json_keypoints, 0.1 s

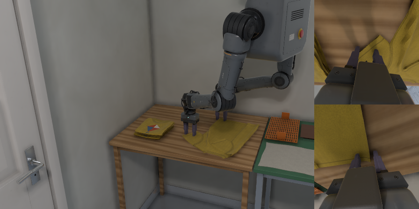R 394 -215 16, 0 0 -100, 99 14 0, 40. L 424 68 16, -1 0 -100, -99 -14 1, 42. Base. Camera -598 1405 841, 64 -68 -36, -74 -68 -5
{"right": {"points": [393.8, -214.7, 135.9, 364.0, -218.8, 15.9, 423.7, -210.4, 16.0]}, "left": {"points": [425.2, 67.6, 136.0, 393.6, 63.8, 16.2, 455.2, 72.3, 15.8]}, "base": [0.0, 0.0, 0.000]}

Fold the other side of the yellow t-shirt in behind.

{"right": {"points": [393.2, -214.8, 134.4, 363.5, -218.9, 14.4, 423.2, -210.5, 14.5]}, "left": {"points": [425.2, 67.6, 134.9, 393.5, 63.8, 15.1, 455.2, 72.3, 14.7]}, "base": [0.0, 0.3, 0.000]}
